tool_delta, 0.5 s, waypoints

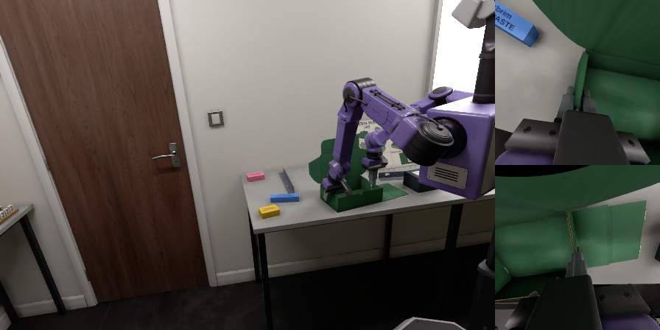R 541 621 1280, -1 100 0, 96 1 28, 0. L 319 656 1231, -12 89 43, 96 -1 28, 18. Base. Camera 695, -3 35 94, 100 10 0

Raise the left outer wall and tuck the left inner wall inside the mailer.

R501502516499500500500 L497499520501513501492 B500500500
